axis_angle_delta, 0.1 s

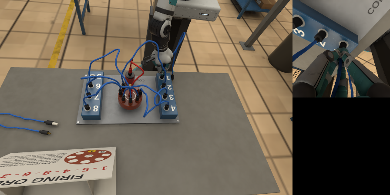R 463 -78 913, 5 24 -97, -94 35 4, 3, tips 0 -8 149, 8 -3 151, 5 7 151, -6 9 152, -9 -3 152. Base. Camera 1036 -229 1537, -54 9 -84, -2 99 12

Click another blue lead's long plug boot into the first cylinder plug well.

position: -0.2 0.2 -1.1; rotation: -0.19 0.97 -0.16 0.4; gripper: 0.0; thumb: 0.0 1.1 -0.5; index: -1.5 0.5 -0.7; middle: -0.9 -1.2 -0.7; ring: 1.0 -1.5 -0.8; little: 1.6 0.5 -0.8
base: 0.0 0.0 0.0
